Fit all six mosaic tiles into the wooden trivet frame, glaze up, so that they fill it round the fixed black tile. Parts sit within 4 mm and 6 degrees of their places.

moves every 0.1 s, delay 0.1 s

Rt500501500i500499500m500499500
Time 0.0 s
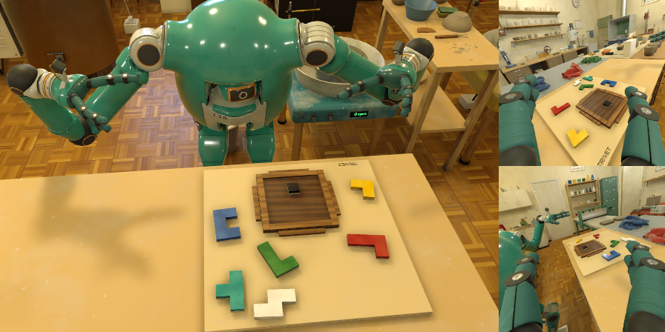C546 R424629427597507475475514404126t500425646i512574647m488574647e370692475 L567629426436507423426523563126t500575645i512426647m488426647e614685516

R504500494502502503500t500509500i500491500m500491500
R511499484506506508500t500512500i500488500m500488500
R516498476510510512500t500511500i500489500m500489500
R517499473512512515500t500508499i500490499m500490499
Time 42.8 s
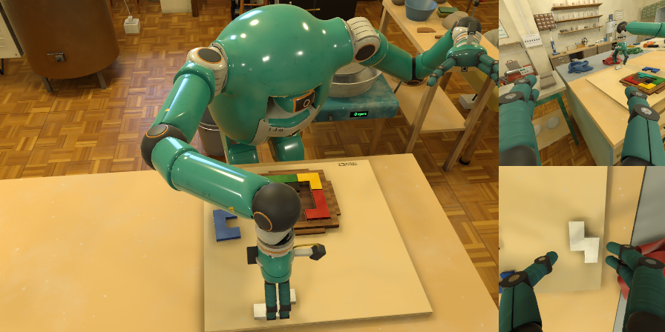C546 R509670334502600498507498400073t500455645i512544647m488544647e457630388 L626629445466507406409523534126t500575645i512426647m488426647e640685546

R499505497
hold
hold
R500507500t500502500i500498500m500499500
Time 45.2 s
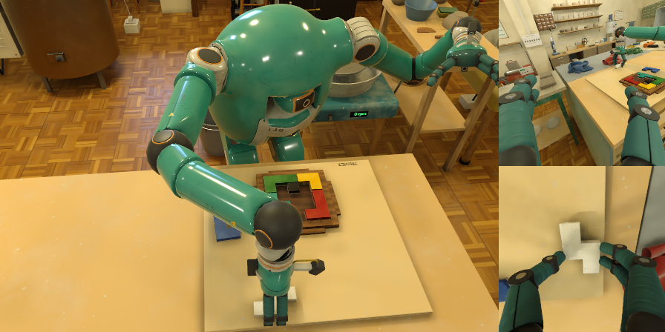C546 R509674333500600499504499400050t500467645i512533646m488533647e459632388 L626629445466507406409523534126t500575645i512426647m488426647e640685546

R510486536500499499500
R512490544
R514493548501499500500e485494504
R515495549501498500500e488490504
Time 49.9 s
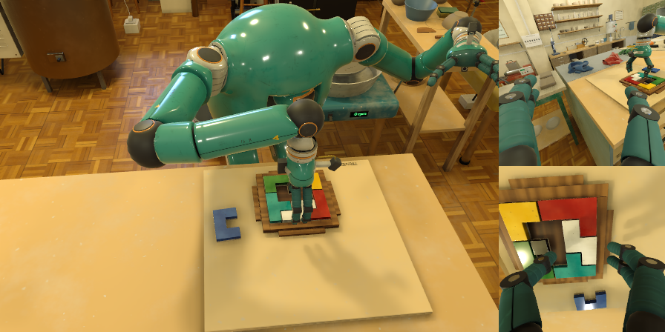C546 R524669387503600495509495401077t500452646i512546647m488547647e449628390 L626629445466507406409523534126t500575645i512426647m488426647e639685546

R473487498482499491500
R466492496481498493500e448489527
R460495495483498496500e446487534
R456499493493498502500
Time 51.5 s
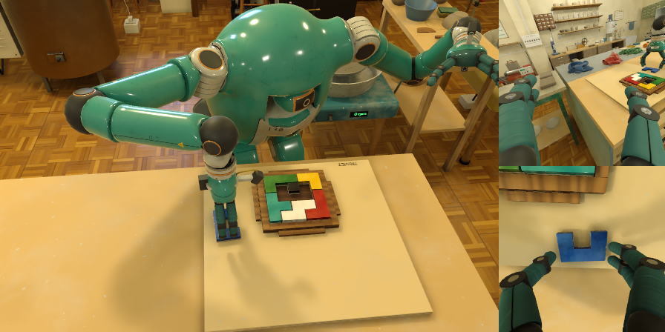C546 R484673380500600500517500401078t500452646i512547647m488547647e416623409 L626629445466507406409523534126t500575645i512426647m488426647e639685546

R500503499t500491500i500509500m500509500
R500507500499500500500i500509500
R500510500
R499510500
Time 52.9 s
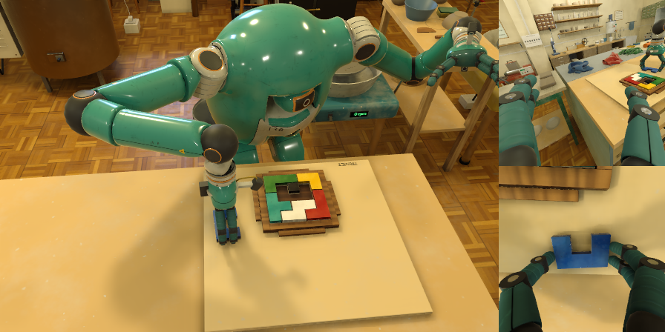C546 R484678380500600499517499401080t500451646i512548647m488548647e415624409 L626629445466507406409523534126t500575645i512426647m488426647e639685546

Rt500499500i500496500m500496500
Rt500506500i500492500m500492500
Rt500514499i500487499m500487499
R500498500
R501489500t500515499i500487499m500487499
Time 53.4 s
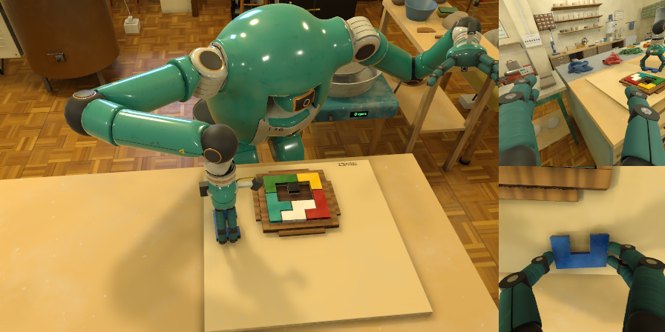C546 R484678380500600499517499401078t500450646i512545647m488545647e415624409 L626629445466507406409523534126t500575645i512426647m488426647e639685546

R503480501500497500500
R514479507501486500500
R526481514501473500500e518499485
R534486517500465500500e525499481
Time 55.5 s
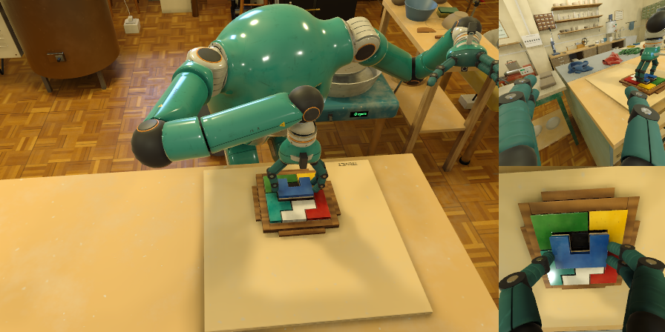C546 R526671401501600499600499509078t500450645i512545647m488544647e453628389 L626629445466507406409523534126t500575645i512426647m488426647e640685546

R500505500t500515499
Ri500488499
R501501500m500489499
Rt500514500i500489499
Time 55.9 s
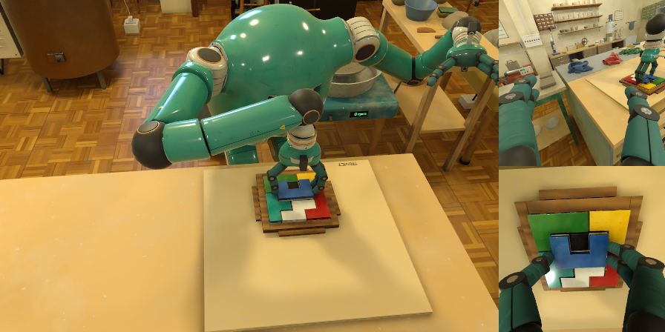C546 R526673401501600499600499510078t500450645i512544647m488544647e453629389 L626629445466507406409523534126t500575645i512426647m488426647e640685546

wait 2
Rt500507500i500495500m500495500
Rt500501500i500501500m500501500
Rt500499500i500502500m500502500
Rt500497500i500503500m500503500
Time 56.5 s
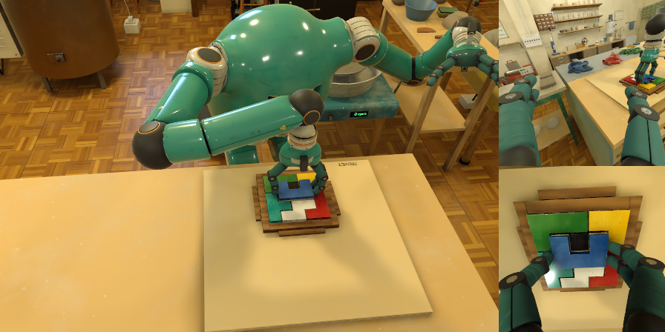C546 R526673401501600499600499510080t500449645i512546647m488545647e453629389 L626629445466507406409523534126t500575645i512426647m488426647e640685546

Rt500496500i500503500m500503500
Rt500493500i500509500m500509500
Rt500492500i500512500m500512500
hold
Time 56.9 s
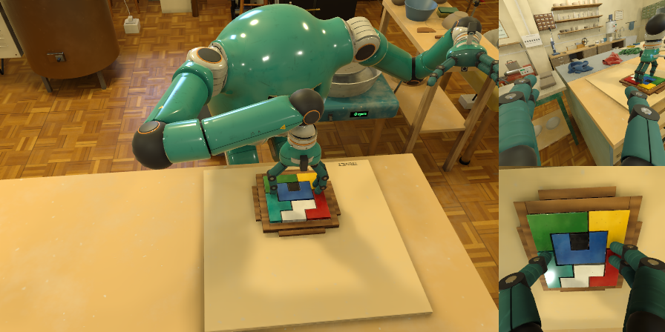C546 R526673401501600499600499510091t500444646i512551647m488551647e453629389 L626629445466507406409523534126t500575645i512426647m488426647e640685546

Rt500497500
hold
hold
R500490500t500498500i500502500m500502500
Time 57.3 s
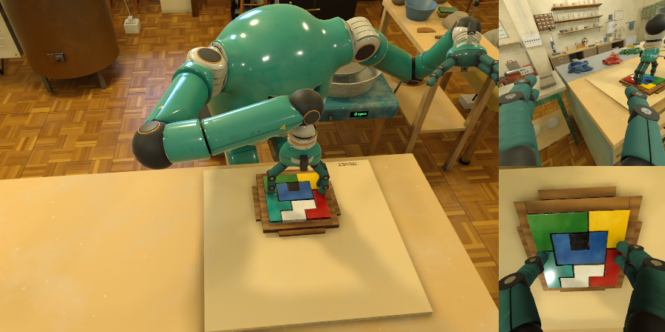C546 R526673401501600499600499510102t500440646i512559647m488559647e453629389 L626629445466507406409523534126t500575645i512426647m488426647e640685546

R499479500
R497469499497500497500i500502500m500502500
R494462497493500494500
R490459494488500490500
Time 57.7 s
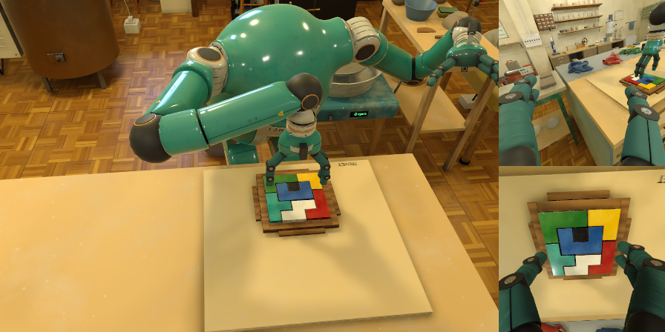C546 R525663401505600496599496510106t500438646i512560647m488560647e452625390 L626629445466507406409523534126t500575645i512426647m488426647e640685546

R487459492485500487500
R487462492484500487500
R488467493485500488500
R491475495488500491500
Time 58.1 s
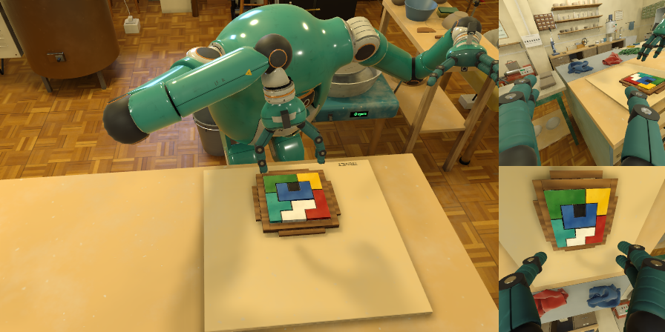C546 R520645397523594474597480513106t500438646i512561647m488561647e440617395 L626629445466507406409523534126t500575645i512426647m488426647e640685546

R493482496491500493500
R496490497495500496500
hold
hold
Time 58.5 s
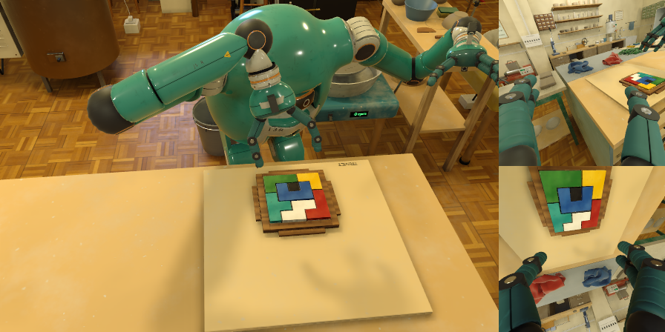C546 R518638395531588464595473515106t500438646i512561647m488561647e433615399 L626629445466507406409523534126t500575645i512426647m488426647e640685546

R501500500
hold
hold
hold
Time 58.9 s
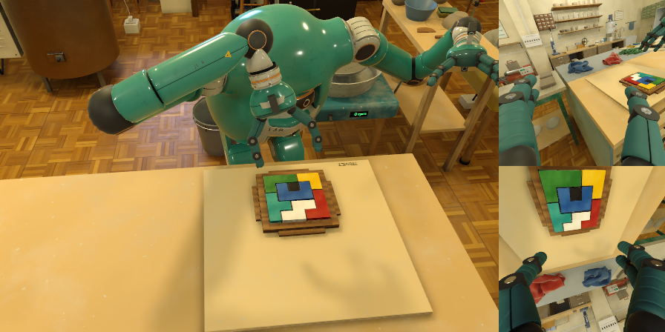C546 R518638395531588464595473515106t500438646i512561647m488561647e433615399 L626629445466507406409523534126t500575645i512426647m488426647e640685546

hold
hold
hold
hold
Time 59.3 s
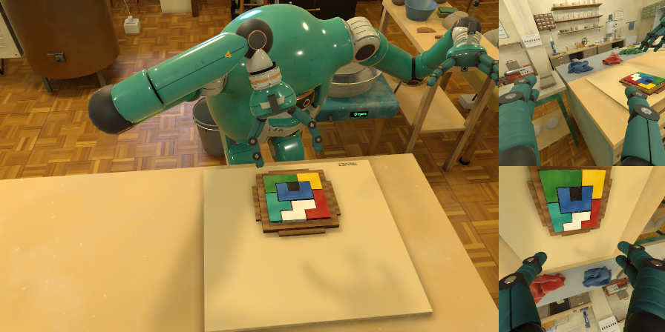C546 R518638395531588464595473515106t500438646i512561647m488561647e433615399 L626629445466507406409523534126t500575645i512426647m488426647e640685546

hold
hold
hold
hold
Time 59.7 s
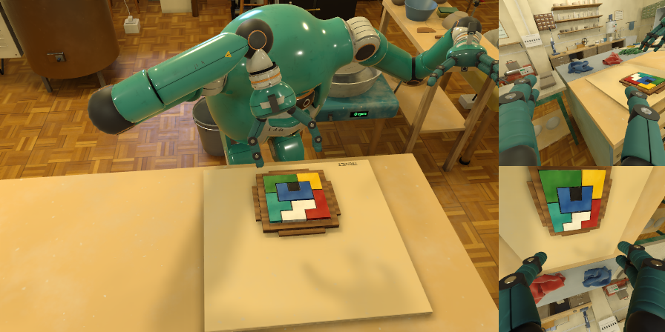C546 R518638395531588464595473515106t500438646i512561647m488561647e433615399 L626629445466507406409523534126t500575645i512426647m488426647e640685546

done
